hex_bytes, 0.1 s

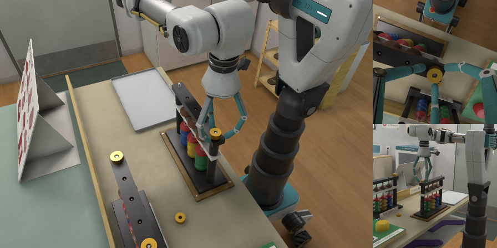R 76 522 483, 0 100 0, 26 0 -97, 41, tips 0 -27 200, 23 13 200, -23 13 200. Base. Camera 765, 0 71 70, 100 0 0

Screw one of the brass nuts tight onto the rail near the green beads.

800800800800800800CF980083E8007C17DB7FF83F7DB7FF800800800
